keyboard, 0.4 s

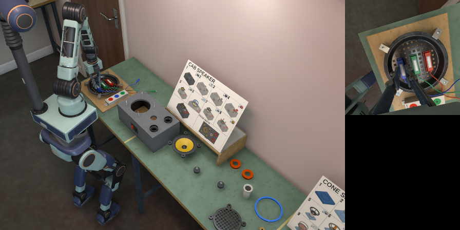R -462 1479 1667, 1 100 -1, 77 0 64, 16. Base. Camera 1532, 1 72 69, 100 -1 0

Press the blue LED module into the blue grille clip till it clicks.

> f13 x16
